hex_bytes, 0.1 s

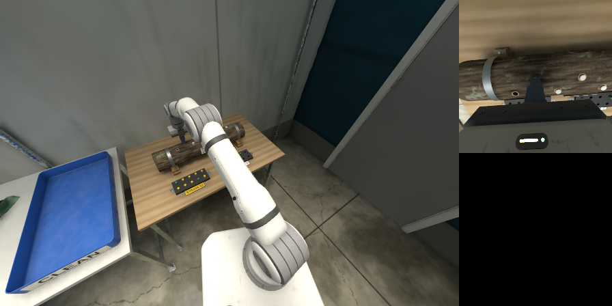R -279 639 669, -1 100 1, 86 0 50, 0. Camera 794, 0 74 67, 100 0 0

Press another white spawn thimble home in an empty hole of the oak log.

800800806800800800FF4
